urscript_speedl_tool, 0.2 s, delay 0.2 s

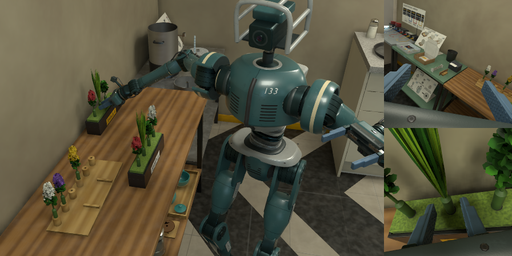R -453 970 1661, -85 53 6, 8 1 100, 38. L 398 609 803, -92 12 -37, -38 -4 92, 110. Base. Camera 1080, 0 56 83, 100 0 0

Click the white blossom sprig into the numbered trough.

speedl(in_tool([0.002, -0.187, -0.043, 0.08, -0.44, -0.08]), a=5) # right
rq_move(168) # right
speedl(in_tool([0.000, 0.000, 0.000, 0.00, 0.00, 0.00]), a=5) # left
rq_move(0) # left
set_base([0.000, 0.000, 0.00])
